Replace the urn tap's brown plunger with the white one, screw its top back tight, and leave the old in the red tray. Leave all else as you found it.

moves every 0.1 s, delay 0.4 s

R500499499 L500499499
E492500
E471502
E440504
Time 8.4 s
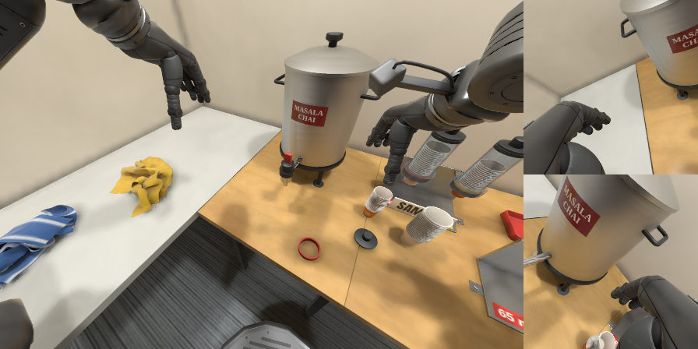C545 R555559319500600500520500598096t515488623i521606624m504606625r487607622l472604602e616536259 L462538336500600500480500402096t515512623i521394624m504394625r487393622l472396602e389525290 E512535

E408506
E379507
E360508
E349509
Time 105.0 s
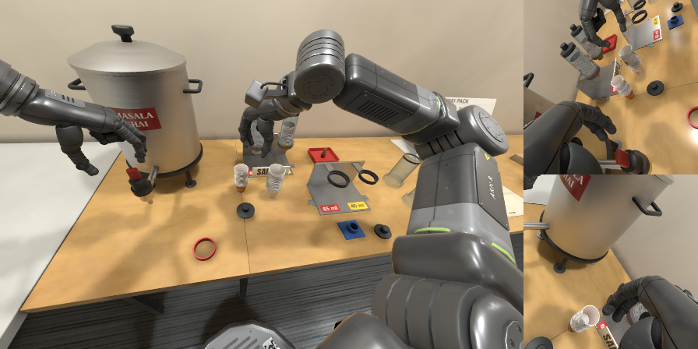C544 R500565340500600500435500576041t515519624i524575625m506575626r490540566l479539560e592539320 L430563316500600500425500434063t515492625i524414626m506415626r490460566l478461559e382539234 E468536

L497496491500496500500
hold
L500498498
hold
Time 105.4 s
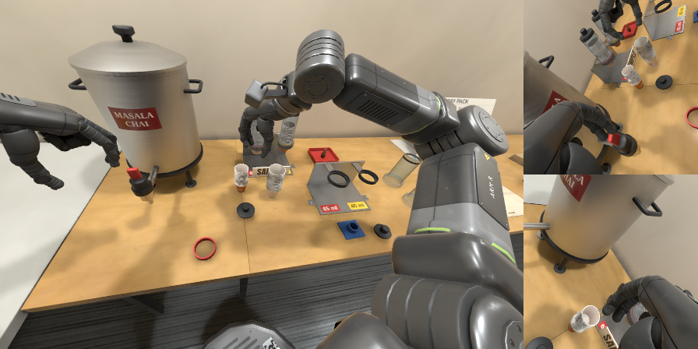C544 R500565340500600500435500576041t515519624i524575625m506575626r490540566l479539560e592539320 L426559305500600500441500420063t515492625i524414626m506415626r490460566l478461560e377536222 E468536

hold
hold
hold
L500500499500499500500
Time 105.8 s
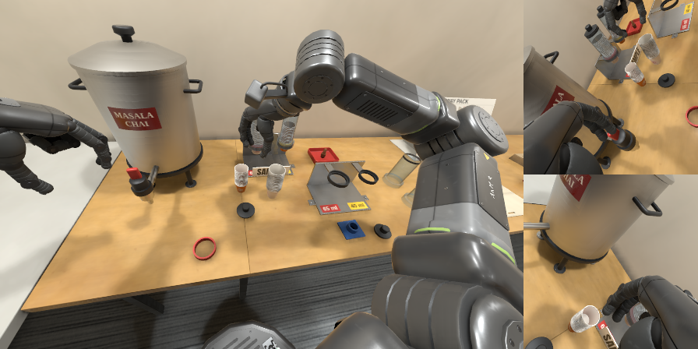C544 R500565341500600500435500576041t515519624i524575625m506575626r490540566l479539560e592539320 L426558303500600500444500417063t515492625i524414626m506415626r490460566l478461560e376536220 E468536

Le500497498
L500499499500500500500
hold
hold
hold
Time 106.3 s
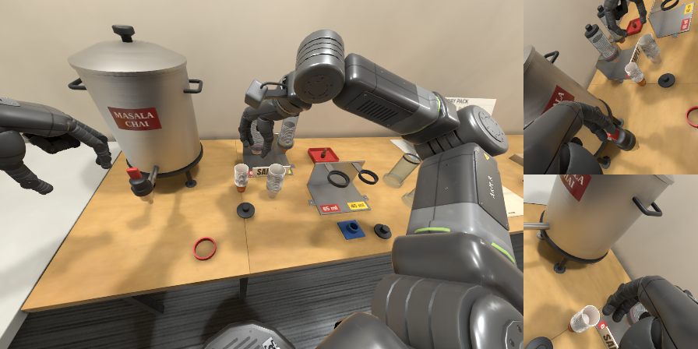C544 R500565340500600500435500576041t515519624i524575625m506575626r490540566l479539560e592539320 L426558303500600500444500417063t515492625i524414626m506415626r490460566l478461560e376536220 E468536

hold
hold
hold
hold
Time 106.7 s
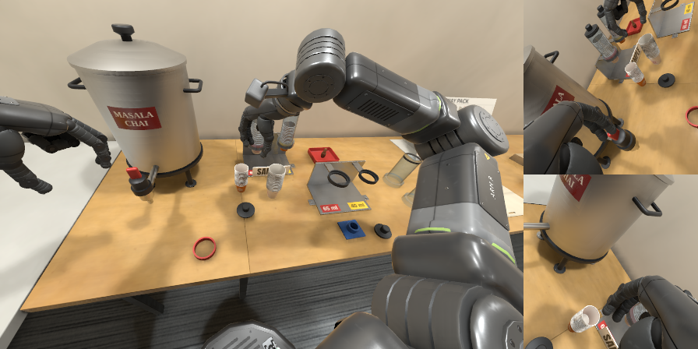C544 R500565340500600500435500576041t515519624i524575625m506575626r490540566l479539560e592539320 L426558303500600500444500417063t515492625i524414626m506415626r490460566l478461560e376534219 E468536

hold
hold
hold
hold
